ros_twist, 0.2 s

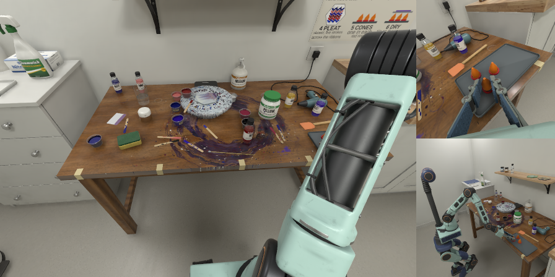R 500 -451 48, 71 -42 -57, -50 -86 1, 25. Base. Head -4 45. Camera 1 129 615, 71 -5 -71, -7 -100 0

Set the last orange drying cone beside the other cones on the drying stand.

twist: {linear: {x: 0.001, y: 0.000, z: -0.030}, angular: {x: 0.00, y: 0.00, z: 0.00}}
gripper: {position: 0.023}
cmd_vel: {linear: {x: 0.000, y: 0.000}, angular: {z: 0.00}}
head: {pan: 0.00, tilt: 0.00}
